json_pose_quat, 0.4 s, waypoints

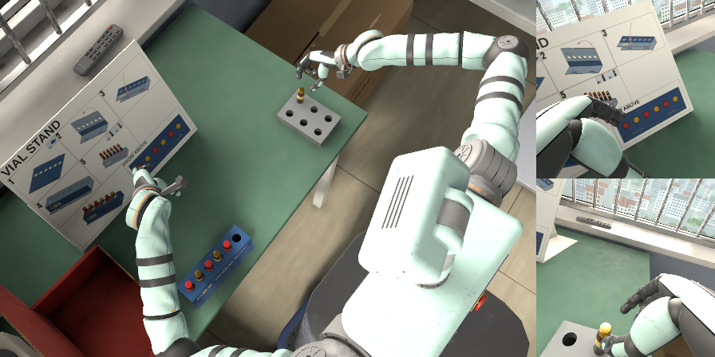R 529 -338 98, 8 50 -86, 99 -16 0, 21, tips 13 16 105, 13 63 105, 5 36 62. L 603 100 151, -5 -47 -88, -100 1 5, 81, tips 13 11 103, 18 -89 104, 3 -89 105. Base. Camera 121 333 1367, 23 -30 -93, -77 -63 1
{"right": {"position": [0.529, -0.338, 0.098], "rotation": [0.168, -0.734, -0.627, -0.198], "gripper": 0.021, "thumb": [0.013, 0.016, 0.105], "index": [0.013, 0.063, 0.105], "middle": [0.005, 0.036, 0.062]}, "left": {"position": [0.603, 0.100, 0.151], "rotation": [0.191, 0.686, -0.685, 0.152], "gripper": 0.081, "thumb": [0.013, 0.011, 0.103], "index": [0.018, -0.089, 0.104], "middle": [0.003, -0.089, 0.105]}, "base": [0.000, 0.000, 0.000]}

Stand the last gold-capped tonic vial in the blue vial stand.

{"right": {"position": [0.531, -0.325, 0.076], "rotation": [0.168, -0.731, -0.631, -0.199], "gripper": 0.012, "thumb": [0.013, 0.022, 0.105], "index": [0.013, 0.056, 0.105]}, "left": {"rotation": [0.184, 0.688, -0.685, 0.155], "thumb": [0.013, 0.010, 0.103], "index": [0.018, -0.089, 0.105]}, "base": [0.000, 0.001, -0.001]}
